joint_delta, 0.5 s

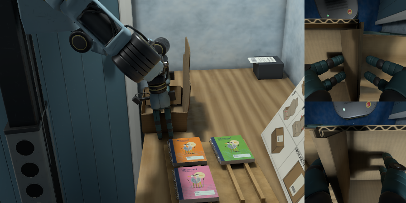R joints 44 24 -95 94 37 -71 0, 352 -52 15, 13 0 -99, 15 99 2, 112, tips 18 -66 131, 19 67 131, -19 66 131, -19 -66 131. L joints 0 9 -23 94 8 -88 -75, 379 148 16, 3 -1 -100, 15 99 0, 38, tips 19 27 111, 19 -27 111, -19 -26 110, -19 26 111. Torso joints 870. Base. Camera 190 -1175 610, 10 91 -40, 99 -13 -5

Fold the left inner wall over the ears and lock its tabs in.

R499485494482495489502490t500501500i500491503m500500500r500501500 L513495498470501500497500t500500500i500498501m500499501r500500500 B500500500
